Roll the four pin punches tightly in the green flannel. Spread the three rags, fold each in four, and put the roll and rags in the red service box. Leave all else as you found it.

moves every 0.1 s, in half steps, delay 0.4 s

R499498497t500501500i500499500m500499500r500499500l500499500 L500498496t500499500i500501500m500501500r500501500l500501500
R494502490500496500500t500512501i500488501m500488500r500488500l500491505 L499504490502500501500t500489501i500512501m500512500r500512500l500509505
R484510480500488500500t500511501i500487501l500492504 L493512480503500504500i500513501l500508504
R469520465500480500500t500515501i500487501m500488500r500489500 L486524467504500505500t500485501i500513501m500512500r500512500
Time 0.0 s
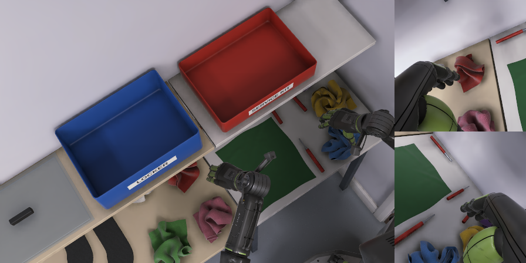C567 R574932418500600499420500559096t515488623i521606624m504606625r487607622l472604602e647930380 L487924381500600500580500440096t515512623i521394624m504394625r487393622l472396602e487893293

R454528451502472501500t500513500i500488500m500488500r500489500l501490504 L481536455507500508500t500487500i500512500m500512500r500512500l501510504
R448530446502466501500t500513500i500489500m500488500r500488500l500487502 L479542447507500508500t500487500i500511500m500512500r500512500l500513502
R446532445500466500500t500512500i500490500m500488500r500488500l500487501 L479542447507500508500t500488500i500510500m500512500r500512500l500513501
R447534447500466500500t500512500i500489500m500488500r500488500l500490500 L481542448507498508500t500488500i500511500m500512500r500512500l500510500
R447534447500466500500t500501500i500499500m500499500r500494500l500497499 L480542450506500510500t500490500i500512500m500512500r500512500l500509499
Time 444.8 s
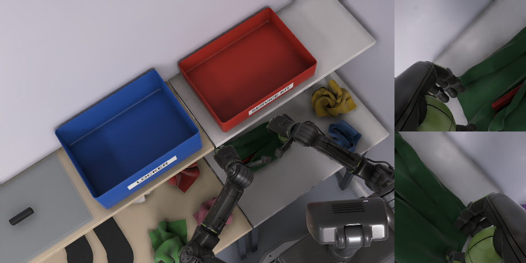C567 R528976435499600501435498576034t515523624i521571625m504571626r487572622l473574609e609950384 L486969411497600506541506409056t515488625i521417625m504417625r488419622l472414609e458933319

L500506496
R498498499 L499508497
L501510498
R500500500 L501510498
R500502500 L501512498
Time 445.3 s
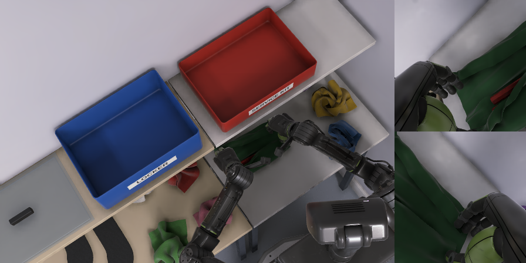C567 R527976436499600501435498576035t515522624i521572625m504572626r487572622l473574609e609950384 L486970409499600503542503409064t515493625i521414625m504414625r487413622l472411609e458933318

R501504498 L501512498
R499504497 L501512498
R499502497 L501508498
R501502498 L501506498
hold
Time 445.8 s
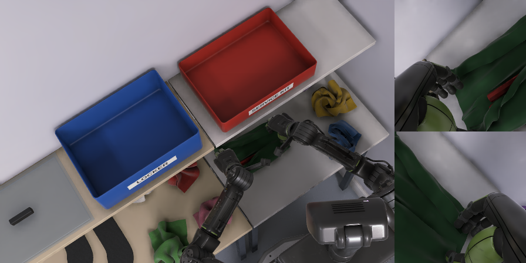C567 R527976436499600501435498576035t515522624i521572625m504572626r487572622l473574609e609950384 L486973408499600503542503409064t515493625i521414625m504414625r487413622l472411609e459934318

hold
hold
hold
hold
R499500497 L499500497
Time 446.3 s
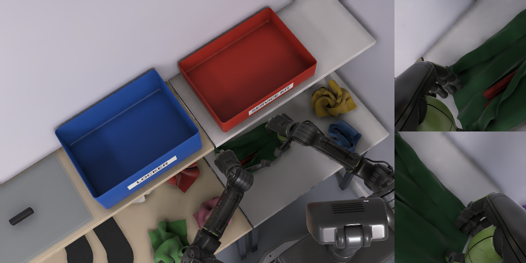C567 R527977436499600501435498576035t515522624i521572625m504572626r487572622l473574609e609950384 L486976408499600503542503409064t515493625i521414625m504414625r487413622l472411609e459935317

R499502497 L499502497
R501504498 L499504497
R501504498 L501504498
R500504500 L501504498
R500504500 L501504498
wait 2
R501504498t500505500i500495500m500494500r500494500l500496500 Lt500495500i500506500m500505500r500504500l500503500
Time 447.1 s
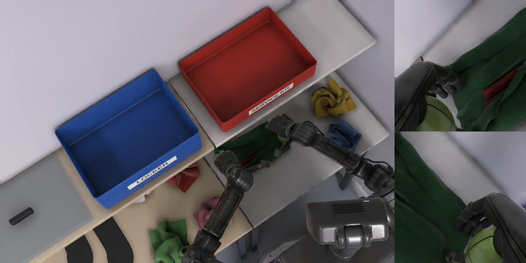C567 R527978436499600501435498576035t515522624i521572625m504572626r487572622l473574609e609950383 L486977408499600503542503409064t515493625i521414625m504414625r487413622l472411609e460935317

R502504497 L498502499497500498500
Rr500494500l500496500 L498502499495500497500m500505500r500504500l500503500
R502504497t500505500i500495500m500494500r500494500l500495500 L500502500497500498500t501495500i500505500m500505500r500505500l500504500
R503504495m500494500r500494500l500495500 L501502498497500501500i500505500m500505500r500505500l500504500
Rt500504500i500495500m500494500r500494499l500495500 Lt501496500i500505500m500505500r500505500l500504500
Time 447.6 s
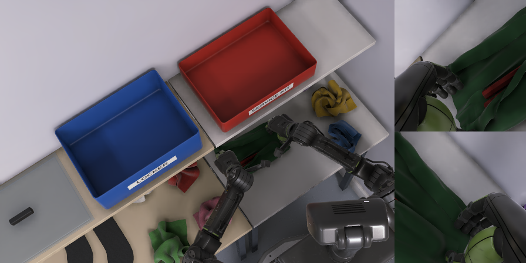C567 R527978436499600501435498576032t515523624i521570625m504569626r487570622l473572609e609950383 L487977408499600502542502409061t514492624i521416625m504416625r487415622l472413610e460935317

Rt501505500i500495500m500494500r500494499l500494500 L501502498500500500500t500496500i500505500m500505500r500505500l500504500
R504504497i500495500m500494500r500494500l500494500 L501502498t500495500i500505500m500505500r500506500l500504500
R505504496t500505500i500495500m500494500l500494500 Li500504500m500505500r500506500l500504500
R503504495t500505500i500495500m500494500r500495500l500494500 L502504497t500495500i500504500m500505500r500506500l500504500
Rt500505500i500495500m500494500r500494500l500494500 Lt500495500i500504500m500505500r500506500l500504500
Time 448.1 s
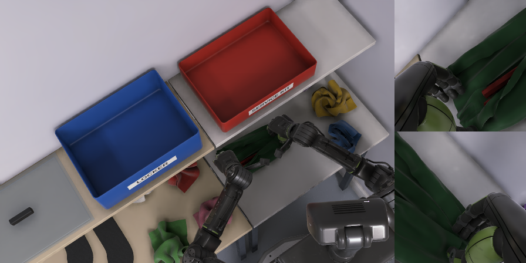C567 R527978435499600501435498576019t514528624i521563625m504561626r487560622l472565609e609950383 L486977408500600499542499409049t515487624i521424625m504423625r487422622l472419610e460935318

R502504497t500505500i500495500m500494500r500494500l500494500 Lt500495500i500504500m500505500r500506500l500504500
Rt500506500i500495500m500494500r500494500l500494500 Lt501495500i500504500m500505500r500506500l500504500
R504504497t500506500i500494500l501494500 Lt501494500i500504500m500505500r500506500l500505500
Rt500507499i500494499 L499504497i500504500m500505500r500506500l500505500
Rt501509497m500496498 Lt500494500i500504500m500505500r500506499l500505500
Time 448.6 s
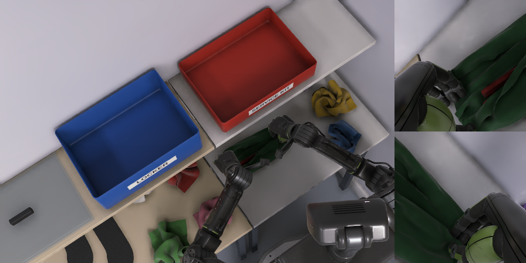C567 R528978435499600501435498576005t515534625i521555626m504552626r487552622l472556610e610950383 L487977408500600499542499409038t514484624i521431625m504431625r487431622l472425610e460935318

Rt502523492i499489496m501493496 Lt500494500i500504500m500505500r500506499l501506500
Rt504534485i498483492m501489494 L502504497t500493500i500505500m500505500r500506500l501506500
R501504498t505538482i497481491m502488494 Lt500493500i500505500m500505500l500506500
Lt500493500i500505500m500505500r500505500l500506500
Rm503490494 L499504497t501492500i500505500m500505500r500506500l500506500
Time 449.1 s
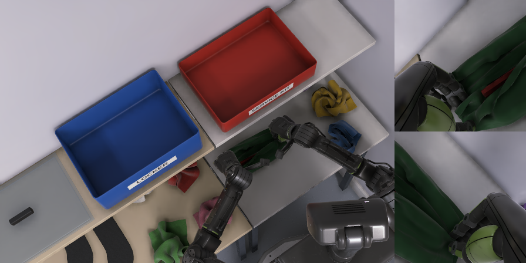C567 R528978435499600502435498576000t515535625i521551626m503549626r487547622l473549610e610950383 L486977408500600499542499409027t515479625i521437625m504438625r487440622l472432610e460935318

Rt504535482 Lt501492500i500505500m500505500r500506500l500506500
Ri496480490 L499504497t500492500i500505500m500506500r500505500l500506500
R501504498 Lt500491500i500506500m500506500r500504500l500506500
Lt500496499i500506499m500506499l500506500
Ri497479490 L499504497i500506499
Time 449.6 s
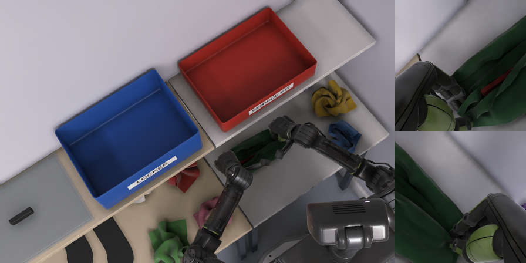C567 R528978435499600502435498576000t516539625i523551626m502547626r487547622l473549610e610950383 L487977408500600499542499409014t515473625i521443625m504445626r487447622l472441610e460935318

Lt501482495i499507497m500505497
Lt503469489i499512494m501508495
Lt505459482i498517492m501510494
hold
Lt505460481m501511494
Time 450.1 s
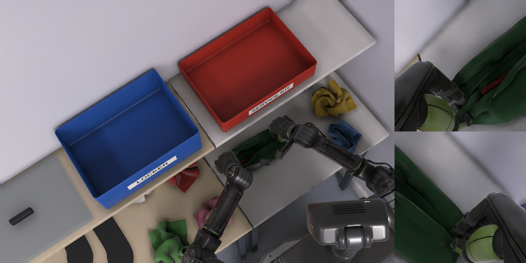C567 R528978435499600502435498576000t516540624i522552626m504548626r487547622l473549610e610950382 L487977408500600499542499409004t515469625i521450626m504451626r487453622l472450610e460935318

Li497518491
hold
Li497519491m503510495
R501502498 L499502497
R501498498 L499500497
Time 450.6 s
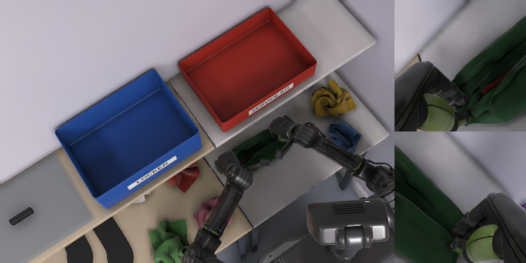C567 R528978435499600502435498576000t515540624i521552626m504548626r487547622l473549610e610950382 L487977408500600499542499409000t515466625i522451625m502452625r487453622l472451610e460935318

R501494498 L500494496
R502488497 L500488496
R503482495500500500500i498478490 L500484496
R503478495 L501480494
R502480497 L503482495
R501484498 L501486498
R501490498 L501490498
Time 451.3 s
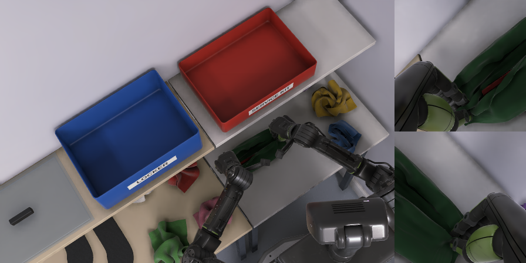C567 R528977434499600501435498576000t515540624i521552626m504548626r487547622l473549610e610950383 L487976407500600499542499409000t515465625i522450625m503452626r487453622l472451610e460935318

R501494498 L501492498
L499494497503500499500
hold
L499498497
hold
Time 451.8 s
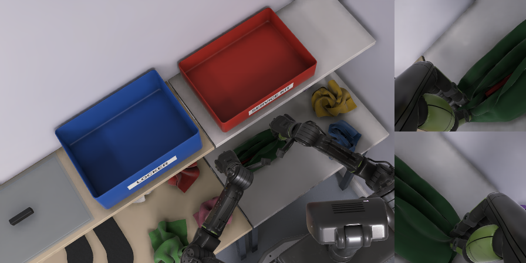C567 R528974434499600501435498576000t515540624i521552626m504548626r487547622l473549610e610950384 L487973407500600499542499409000t515465625i522450625m503452626r487453622l472451610e459934318

hold
R501494498 L501496498
R502492497 L502492497
R503488495 L503490495
R502484492 L503488495
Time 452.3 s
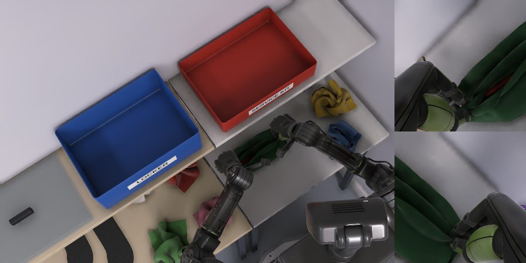C567 R529973434499600501435498576000t515540624i521552626m504548626r487547622l473549610e610950384 L487972407500600500542500409000t515465625i522450625m503452626r487453622l472451610e459934318

R502484492 L503488495
R504484493 L503488495
R503484495 L503486495
R501484494 L503486495
R502484492 L503486495
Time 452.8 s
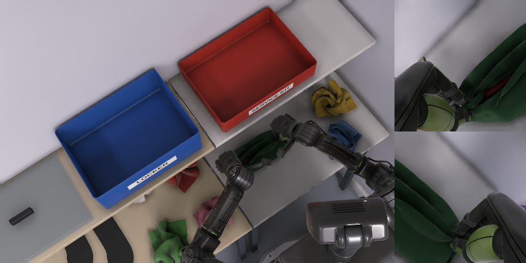C567 R529971433499600501435498576000t515540624i521552626m504548626r487547622l473549610e610950384 L488971406500600500542500409000t515465625i522450625m503452626r487453622l472451610e459934318

R502484492 L503486495
R503484495 L503488495
R502488497 L503492495
hold
L499496497
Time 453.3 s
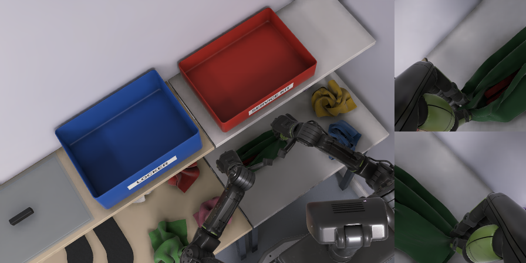C567 R529968432499600501435498576000t515540624i521552626m504548626r487547622l473549610e610949384 L489968405500600500542500409000t515465625i522450625m503452626r487453622l472451610e459934318

hold
hold
hold
hold
hold
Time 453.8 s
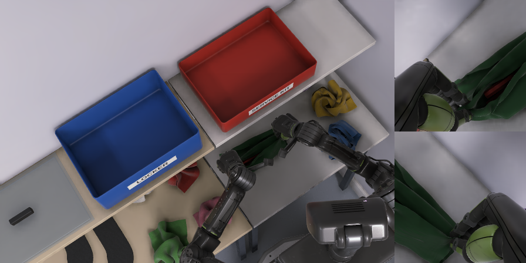C567 R530966431499600501435498576000t515540624i521552626m504548626r487547622l473549610e610949385 L489967405500600500542500409000t515465625i522450625m503452626r487453622l472451610e458934318

R500494496500498500500 L501494498
R498490495500496500500 L504490497499502502500
R498486495500494500500 L506486497499504502500
R499484493500494500500 L506484497500506500500
R500482491500494500500 L506484497500508500500
R499482490500494500500 L506482497502508501500
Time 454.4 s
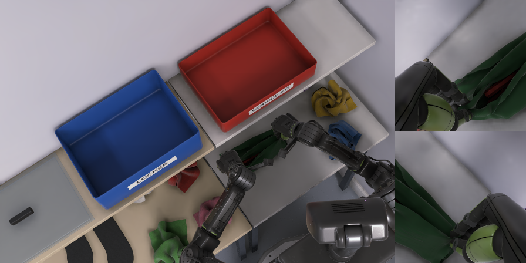C567 R530966431499600501434498575000t515540624i521552626m504548626r487547622l473549610e610949385 L489967405500600500542500409000t515464625i522450626m503452626r487453622l472451610e458934318

R498482492500492500500 L506482497502506501500
R498484492500492500500 L505482498500506500500
R499486493 L505486498501506498500
R498488495500496500500 L505488498501504498500
hold
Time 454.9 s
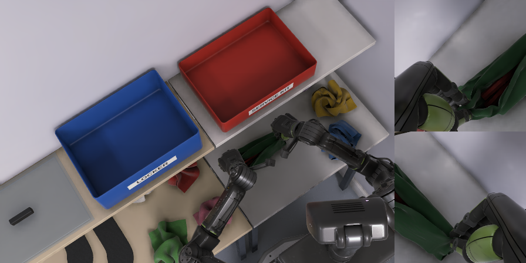C567 R529963430499600501430499572000t515540624i521552626m504548626r487547622l473549610e610948387 L490964405499600500537500407000t515464625i522450626m503452626r487453622l472451610e458932319

hold
hold
hold
hold
hold
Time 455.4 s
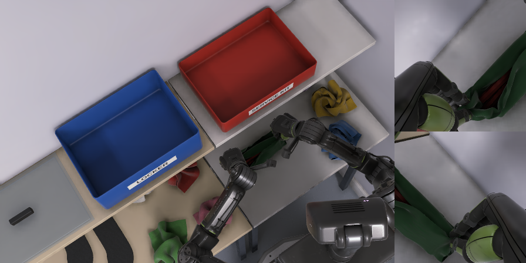C567 R529960428499600501427498568000t515540624i521552626m504548626r487547622l473549610e610947388 L492961405500600500533500406000t515464625i522450626m503452626r487453622l472451610e457931320

hold
R501498498 L501498498
R502502497 L501502498
R502506497 L502506497500502500500
R502508497 L500506496
R502508497502502501500 L500506496
R502506497 L503506495
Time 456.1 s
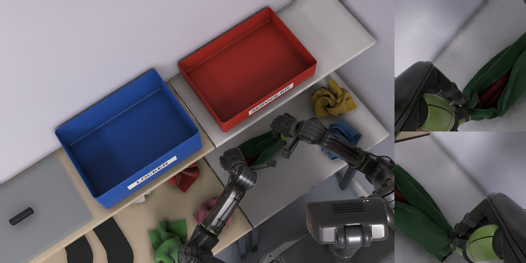C567 R529960428499600501427499568000t515540624i521552626m504548626r487547622l473549610e610947388 L492961405500600500533500406000t515464625i522450626m503452626r487453622l472451610e457932320

R501506494 L504506493
R502504492 L504504493
R505502491 L505502491
R506502490 L506502490
R507502488 L507502488
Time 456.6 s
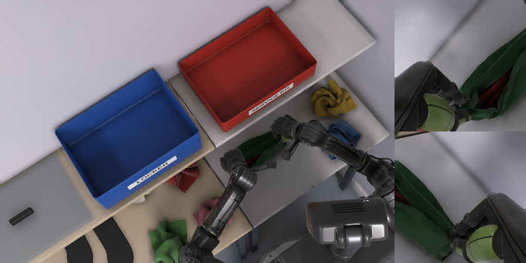C567 R529963428498600501427498569000t515540624i521552626m504548626r487547622l473549610e611948386 L492964404499600500532500405000t515464625i522450626m503452626r487453622l472451610e458933319

R507500488 L507502488e495498497
R506500490 L504502489
R506502490 L504500489
R505502491 L506500490498500499500
R504500493 L504500493
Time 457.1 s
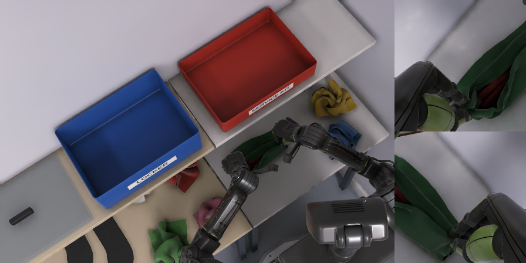C567 R530965426498600501427498569000t515540624i521552626m504548626r487547622l473549610e613949384 L494965402500600500532500405000t515464625i522450626m503452626r487453622l472451610e458934317

R503498495
hold
hold
hold
hold
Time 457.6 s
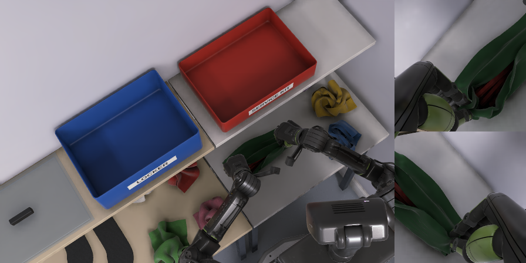C567 R532965424498600501427498569000t515540624i521552626m504548626r487547622l473549610e615950383 L495966400500600500532500405000t515464625i522450626m503452626r487453622l472451610e457934316

hold
hold
hold
R497500501498500499500 L500498500
R495500504497500496500 L496500503498500499500
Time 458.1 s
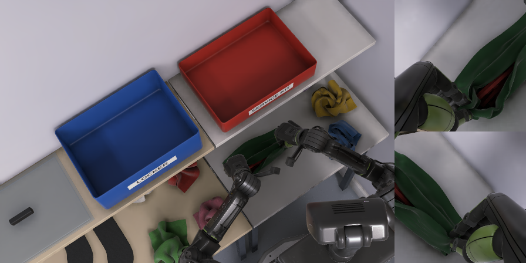C567 R532965424498600501427498569000t515540624i521552626m504548626r487547622l473549610e615950383 L495966400500600499532499405000t515464625i522450626m503452626r487453622l472451610e457934316

R493502508496500495500 L494502506497500496500
R494504510493500496500 L493502508496500495500
R493504512493500496500 L492502509495500497500
R493504512494500494500 L492502509495500497500
R494504510494500494500 L493504508496498495500
